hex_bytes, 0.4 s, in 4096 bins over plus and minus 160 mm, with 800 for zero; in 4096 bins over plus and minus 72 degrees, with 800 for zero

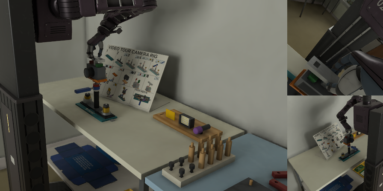R -217 358 1499, -1 100 0, -77 -1 -64, 18, tips 13 24 104, 19 54 105, 9 54 105, -9 36 47, -19 36 42. Base. Camera 636, 1 34 94, 100 -3 0

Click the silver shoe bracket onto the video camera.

80080C8278007FE821F6680180F7F47F97EF7F67F67F27FF800800800800800800800800800
